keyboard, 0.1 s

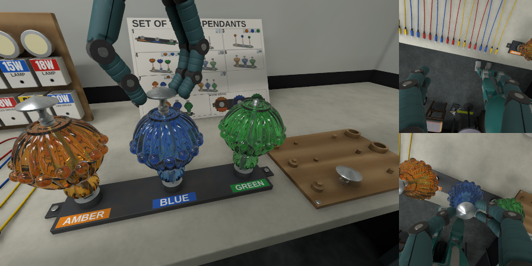R -47 60 197, 1 100 -1, 79 0 61, 36, tips 0 -27 146, 12 26 146, -12 26 147. L -424 -49 13, 0 100 0, 93 0 37, 126, tips 0 75 145, 12 -74 147, -12 -74 147. Base. Head -18 32. Camera 242, 0 53 85, 100 0 0

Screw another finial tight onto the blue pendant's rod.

R> q11 z7
